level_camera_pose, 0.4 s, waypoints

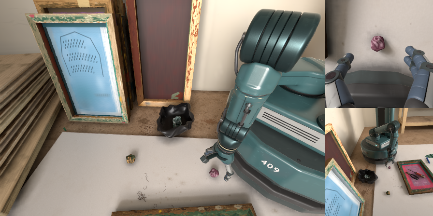R 200 544 279, 0 100 1, -43 -1 90, 87, tips 0 -51 123, 10 50 123, -10 50 123. Camera 622, -1 66 75, 100 1 0
R550636320500600501457499590087t500500500i500500500m500500500

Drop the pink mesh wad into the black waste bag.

R550641320500600500458500591063t500512500i500488500m500487500
